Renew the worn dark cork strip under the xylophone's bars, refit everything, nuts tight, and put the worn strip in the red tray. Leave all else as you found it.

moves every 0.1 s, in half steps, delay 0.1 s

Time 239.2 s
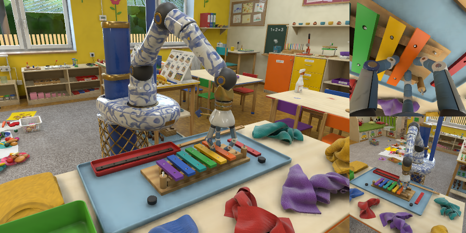C520 R539602452499600500585501553034t500470648i518511646m480512646e489491492

R504496502t500499499i502501500m498501500
R502490501t500499499i503502500m497501500
R500482500m497501500
R502476501m498501500
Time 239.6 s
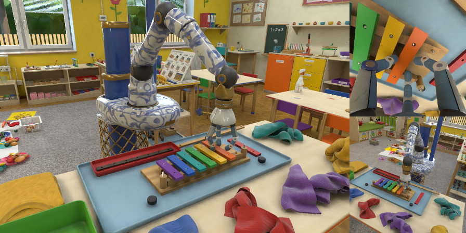C520 R540600453499600500585501553039t500468647i521513646m478513646e489490493

R510472507t500501500i504502500m498501500
R520468517t500503500m498501500
R541474534
R559484551500498500500
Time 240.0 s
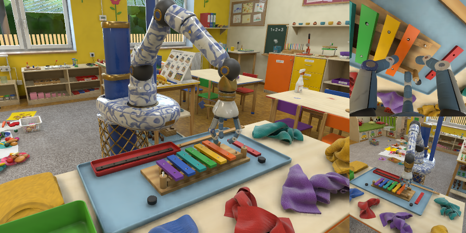C520 R545593457499600500585501553042t500470647i524515646m476514646e490488496

R574492563
R582500569500498500500
R580516568500498500500
R574534563500498500500
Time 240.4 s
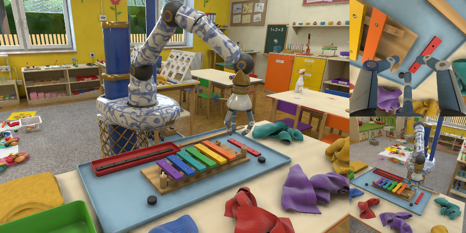C520 R561593470499600499584501555042t500471647i525515646m475515646e499490501

R556550549500498500500
R535558532
R518552514501498498500
R506542505
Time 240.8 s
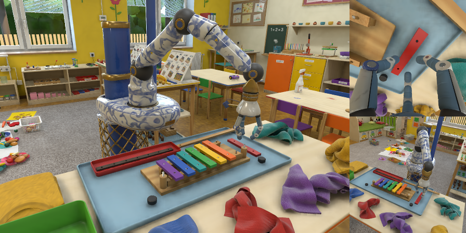C520 R570604478499600500583501556042t500471647i525515646m475515646e507497502

R499524502
hold
hold
hold
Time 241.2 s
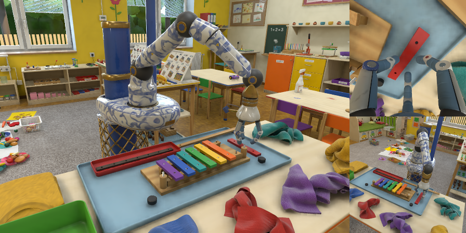C520 R570607478499600500583501556042t500471647i525515646m475515646e508498501

hold
R500506500
R502512501500502500500
R501514503500504500500
R499514502500504500500
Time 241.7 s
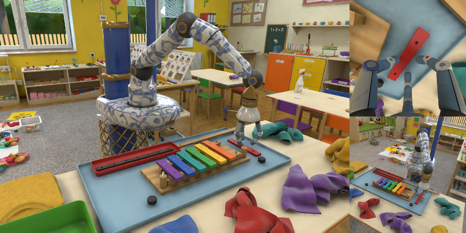C520 R570608478499600500584501555042t500471647i525515646m475515646e509499501

R499514502500504500500
R499512502
R500512500
R500512500
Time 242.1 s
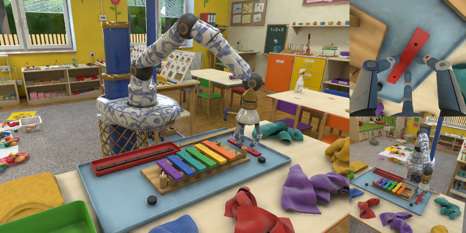C520 R570611479499600500585501553042t500471647i525515646m475515646e510500501

R500512500
R500508500
hold
hold
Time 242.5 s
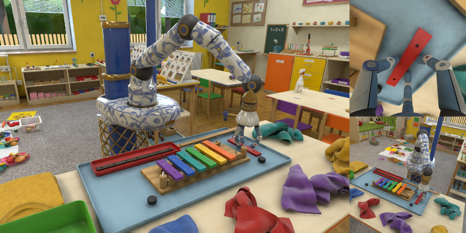C520 R570612479499600500585501553042t500471647i525515646m475515646e510501500

Rt500502500i499499500m501499500
Rt500506500i496497500m504498500
hold
Rt500500499i496497500m501499500
Ri496497500m499500500
Rt500506498i497497498m503497498
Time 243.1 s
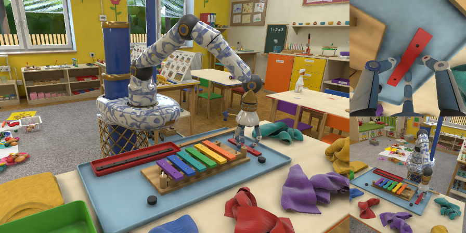C520 R570612479499600500585501553038t500472647i522514647m477514647e510501501

Rt500510498i496497498m506496498
R500498500t500509498i498497498m505496498
R500494500t500507498
R500480500i498495498m502495499
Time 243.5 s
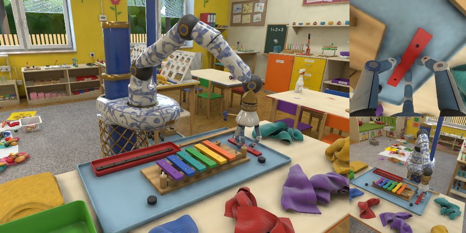C520 R570611479499600500585501553034t500474647i520514646m480514646e510500501

R498464499
R494444495
R488430489
R472424476500498500500
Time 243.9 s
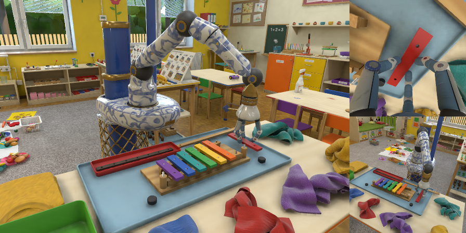C520 R569602478499600500584501554034t500474647i520514646m480514646e505494502

R451430459
R434458444
R426488435502498501500
R432516440i499495499m501494499
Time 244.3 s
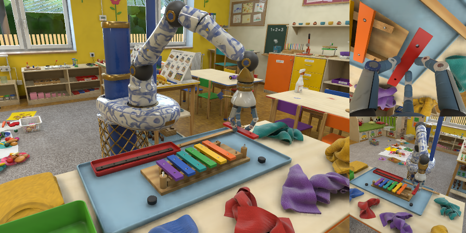C520 R558590468500600500584501554034t500474647i520514646m480514646e495488500

R446532452
R465538471
R482538486i497496499m504496499
R496526495
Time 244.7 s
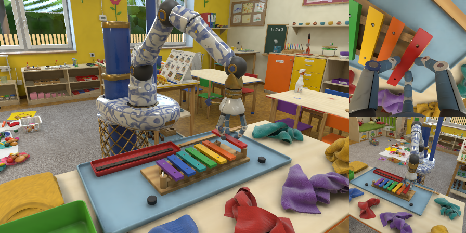C520 R548596460499600501584500555034t500474647i520513646m479513646e492490496

hold
R500502500
hold
hold
R498504499
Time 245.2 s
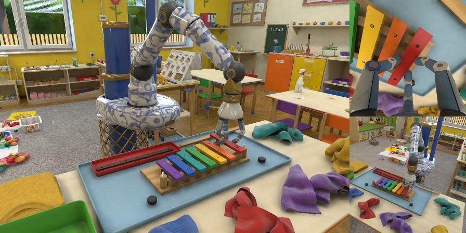C520 R548598459499600500584501555034t500474647i520513646m480514646e492490496

R496506498
R496510498
R498512499
R500514500
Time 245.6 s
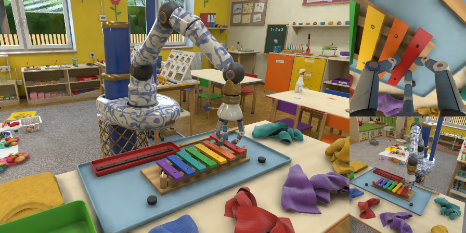C520 R547599459499600500584501555034t500474647i520513646m480514646e492491495

R500514500
R500512500
R500512500
hold
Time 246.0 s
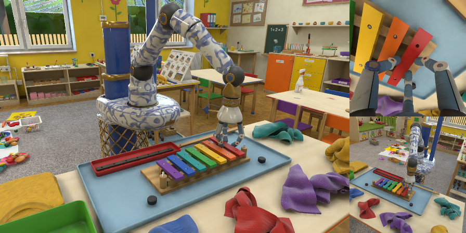C520 R547602459499600500584501555034t500474647i520513646m480514646e493492494

Rm502495498
hold
hold
R502502501t500504499i498497499m501497499
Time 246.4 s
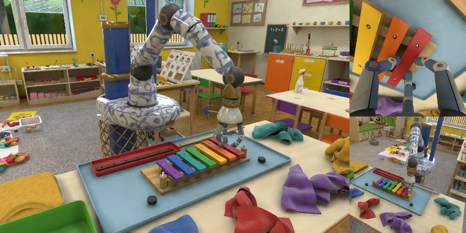C520 R547602459499600500584501555033t500474647i520513646m481514646e493492494

R504502502t500501500i500499500m500499500
R503502504t500499500i501500500m499500500
R503500504t500499499i502501500m498501500
R504496502t500499499i503502500m498502500
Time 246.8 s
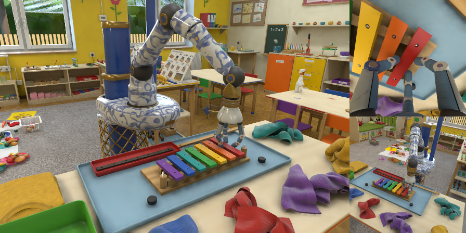C520 R548602459499600500584501555036t500471648i520514646m480514646e494492495

R502490501t500499499m497502500
R500482500m498501500
R499476502500502500500
R498472513500510500500i502500500m498500500
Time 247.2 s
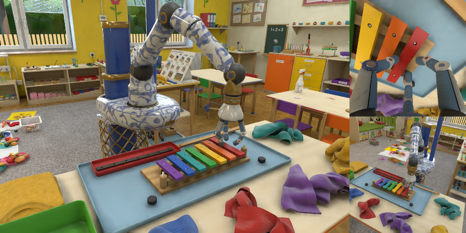C520 R548598460499600500584501554041t500470647i523515646m477515646e492490496

R494472529500522500500t500501500
R490478554500546500500m498499501
R488484575502570501500
R487492595504588502500
